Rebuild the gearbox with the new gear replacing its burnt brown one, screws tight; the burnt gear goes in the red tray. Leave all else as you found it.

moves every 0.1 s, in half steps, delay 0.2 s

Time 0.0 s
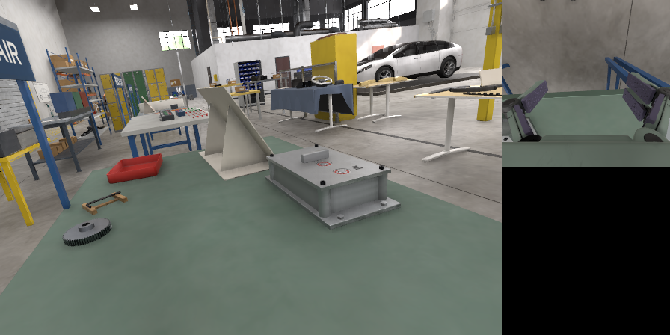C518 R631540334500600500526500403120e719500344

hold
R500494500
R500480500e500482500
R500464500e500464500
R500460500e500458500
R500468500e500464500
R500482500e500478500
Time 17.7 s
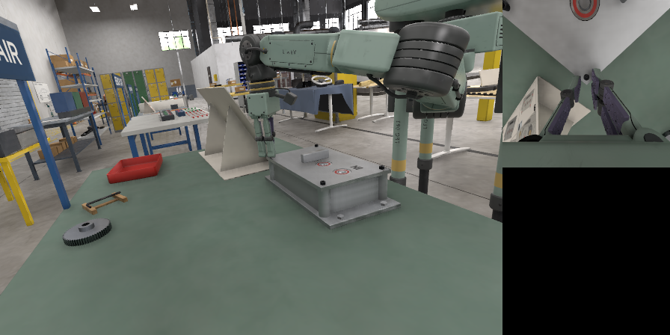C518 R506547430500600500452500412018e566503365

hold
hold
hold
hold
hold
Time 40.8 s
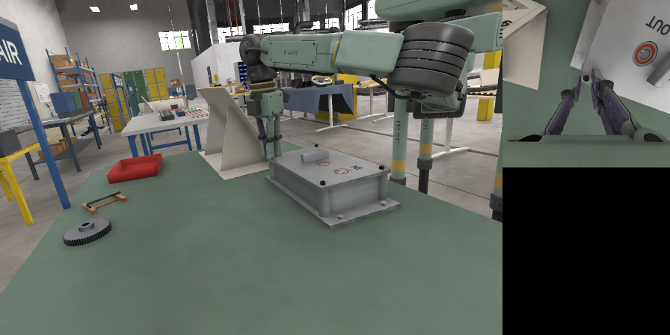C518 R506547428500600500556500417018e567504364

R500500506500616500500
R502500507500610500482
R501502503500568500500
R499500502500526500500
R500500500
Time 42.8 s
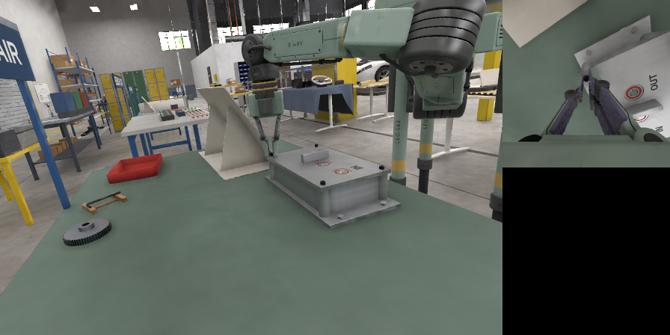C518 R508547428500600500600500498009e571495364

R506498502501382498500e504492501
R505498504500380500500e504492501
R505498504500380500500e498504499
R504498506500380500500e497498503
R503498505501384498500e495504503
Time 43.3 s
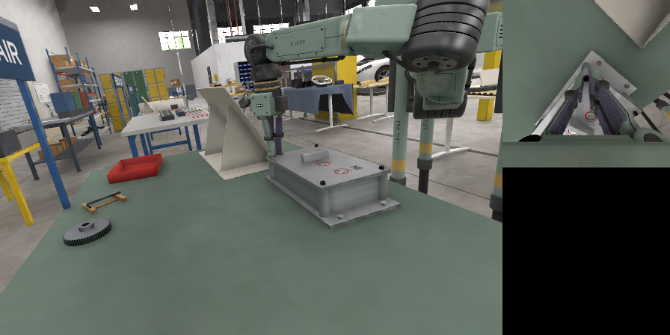C518 R509547429500600500544500590009e572494364

R501498504501380498500e495504503
R500500506500380500500e493504502
R498500506500378500500e497496503
R497498503501382498500e494500504
R497498503501380498500e497498503
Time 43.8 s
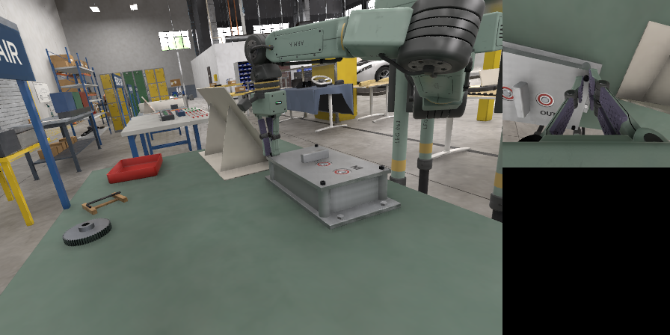C518 R509547430499600500447500585009e571495365

R495500503500382500500e495500503
R496500501500392500500
R497498501500432500500
R500496500500474500500e501494503
R500494500
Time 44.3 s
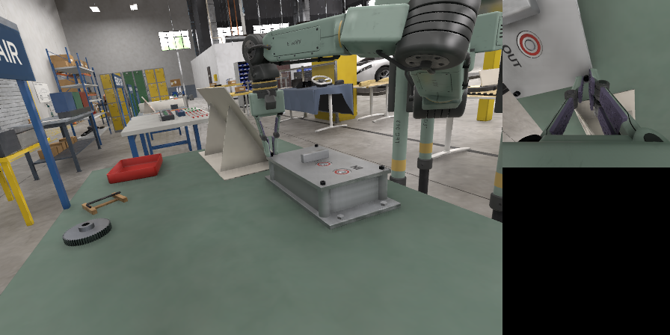C518 R508547431500600500401500486009e570493366

R500494500
R499496502
hold
hold
hold
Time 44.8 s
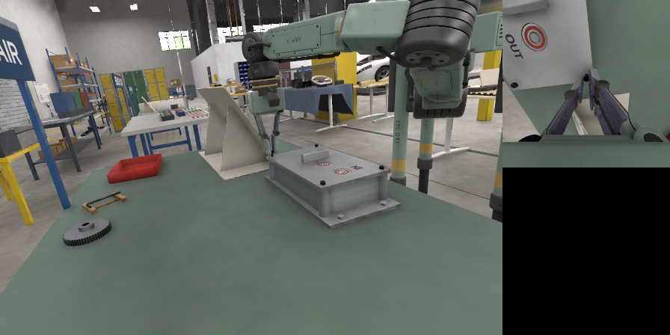C518 R508546431500600500402500481009e571492366

R497478497500526500500
R492458493500556500500
R472470482500580500500
R451492471500594500500
R441504463498600499500
R446512465497602501500e471544505
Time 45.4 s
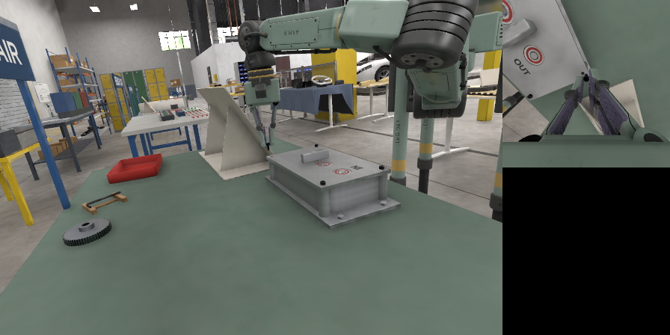C518 R505540429500600501402499519009e569494367

R465532478499602502500e485532499
R479554487499604502500e496524494
R489568494499606502500e497534491
R498570499499598502500e498548487
R500564500500580500500
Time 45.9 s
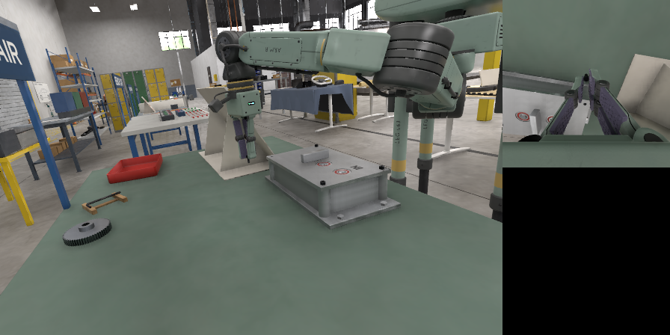C518 R493547422500600500460500592009e563503367

R501554498500558500500
R502534501500530500500
R502514501500508500510
R500504500500500500509
hold
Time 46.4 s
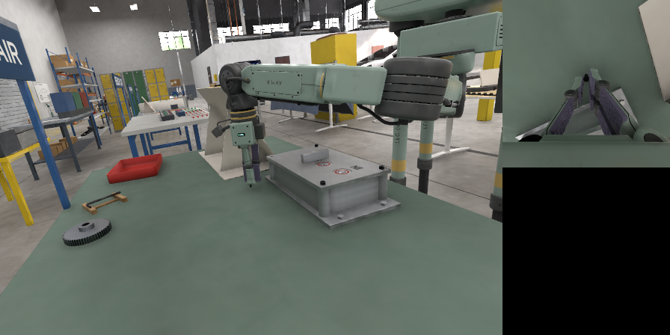C518 R493562422500600500523500597009e562513365

hold
hold
hold
hold
hold
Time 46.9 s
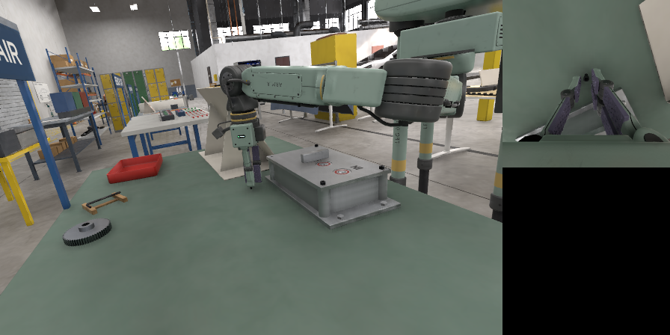C518 R493563422500600500523500597018e562514365

hold
hold
R500470500500524500500
R500438500500552500500
R502424501500578500500e505448510
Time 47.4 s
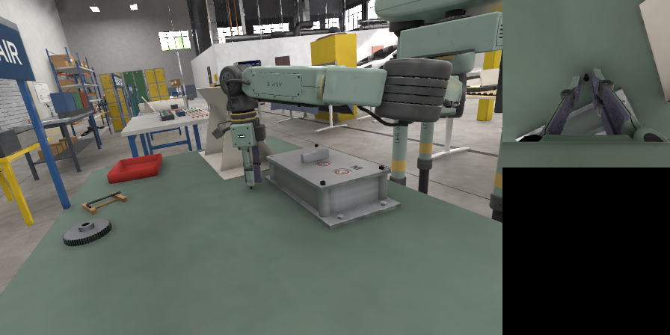C518 R493563422500600500523500597018e562514365

R506426502500598500500e505452510
R515428507500608500500e510452508
R529440514500608500500e514462503
R544452519500610500500e515484494
R557464524500612500500e522480491
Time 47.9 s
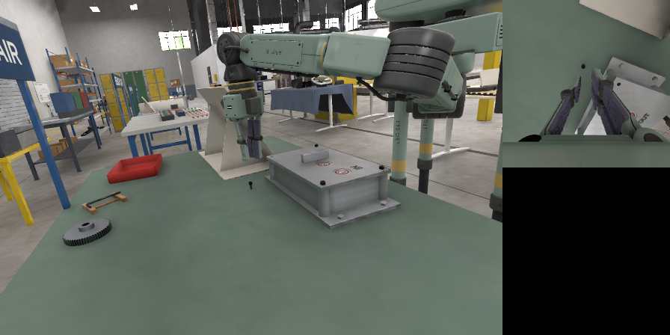C518 R494544422500600500584500554018e563502367

R566478529501608498500e523486489
R572486531500608500500e523490489
R572492531500610500500e521496488
R574496531501612498500e515504488
R573500533499612497500e514500490
